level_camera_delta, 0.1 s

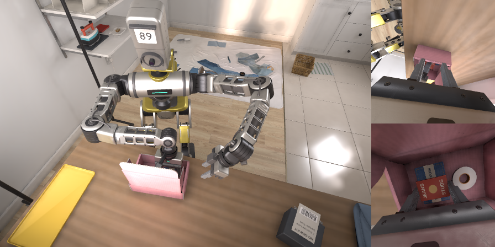R -74 800 386, -4 97 -25, -99 0 16, 69. L 77 714 361, -50 86 8, -15 0 -99, 40. Base. Camera 850, 0 76 65, 100 0 0

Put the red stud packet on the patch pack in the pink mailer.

R499516498500500500490 L500500500 B500500500
